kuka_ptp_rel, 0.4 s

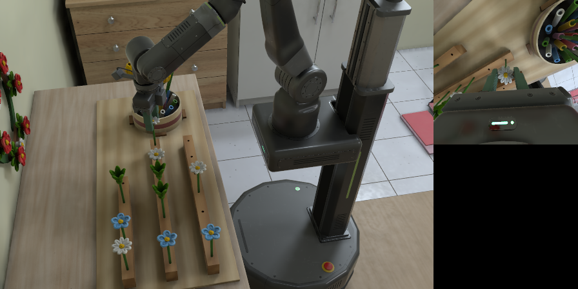R joints -16 29 92 0 59 41, 511 63 143, 0 0 -100, -42 -91 0, 35. Torso joints 436. Base. Camera 505 1095 1030, -12 -71 -69, -98 17 0

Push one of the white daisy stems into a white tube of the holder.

PTP_REL {A1 0.18, A2 -3.79, A3 -2.62, A4 0.10, A5 6.36, A6 -0.21}
GRIP(30.7)
